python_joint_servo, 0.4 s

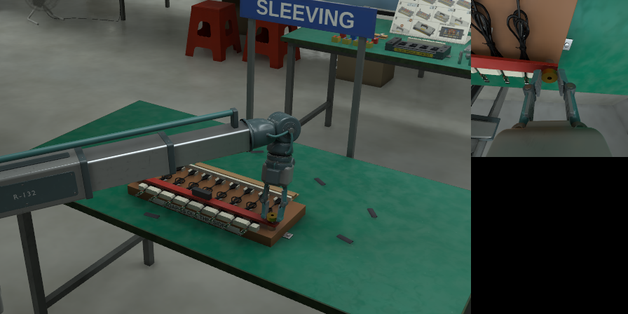R joints 1 93 175 175 -10 -103 -46, 819 -51 76, -17 -17 -97, 69 -72 0, 29. Torso joints 546. Base. Camera 186 -1218 903, 37 81 -45, 91 -41 1
arm.servo_j([0.015, 1.620, 0.175, 0.175, -0.179, -1.792, -0.803])
arm.gripper.move(0.029)
torso.move(0.546)
base.move(0.000, 0.000, 0.000)

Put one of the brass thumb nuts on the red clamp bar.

arm.servo_j([0.012, 1.624, 0.164, 0.165, -0.186, -1.705, -1.175])
arm.gripper.move(0.044)
